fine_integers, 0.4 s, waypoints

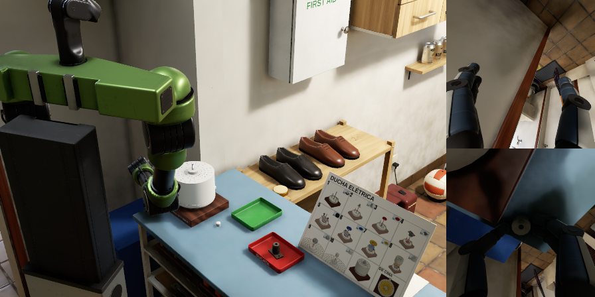R 549 108 878, 0 -5 -100, -99 -11 0, 38, tips 0 -28 145, 12 27 147, -12 27 147. L 532 686 1112, 33 34 -88, -94 6 -33, 126, tips 0 75 145, 12 -74 147, -12 -74 147. Base. Camera -994 -765 2129, 82 30 -49, 34 -94 -2
54880,10832,87806,23136,-20660,584,3793,0,-2781,14525,1152,2736,14670,-1151,2708,14677,53176,68617,111184,-18671,18700,99,12610,0,7518,14543,1152,-7410,14652,-1151,-7410,14652,0,0,0

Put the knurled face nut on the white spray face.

54888,10835,87795,23143,-20667,584,2752,0,-2237,14526,1151,2089,14671,-1152,2030,14679,53182,68613,111185,-18662,18695,110,12610,0,7519,14543,1152,-7410,14652,-1151,-7410,14652,0,-1,-1
